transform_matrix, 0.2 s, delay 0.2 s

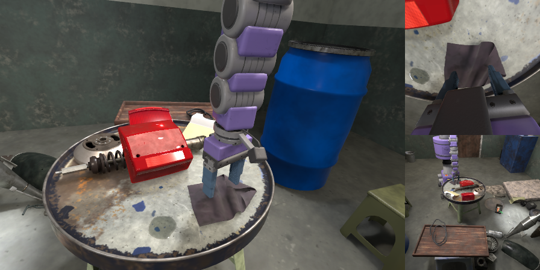R 534 22 540, 1 0 -100, 17 -99 0, 71. Base. Camera 213 280 870, 76 -46 -46, -48 -87 8
matrix: 0.986 0.165 0.006 0.534 0.165 -0.986 0.003 0.022 0.006 -0.002 -1.000 0.540; gripper: 0.071
base: 0.000 0.000 0.000

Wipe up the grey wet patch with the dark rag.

matrix: 0.986 0.165 0.006 0.535 0.165 -0.986 0.004 0.022 0.007 -0.003 -1.000 0.530
